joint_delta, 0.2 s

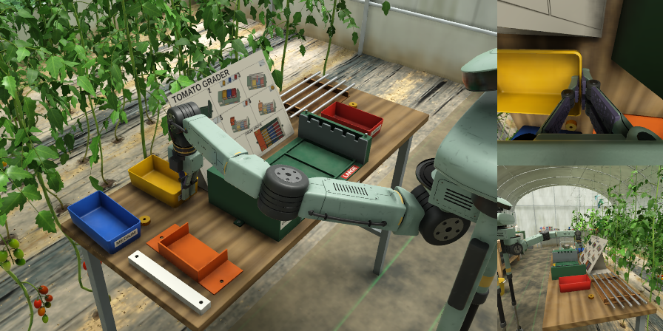R joints -50 103 94 65 77 88 73, 851 181 38, 6 0 -100, -100 -3 -6, 2. Torso joints 606. Base. Camera -1 949 957, 51 -62 -59, -77 -63 0

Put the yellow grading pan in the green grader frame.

R505521487484487524507498
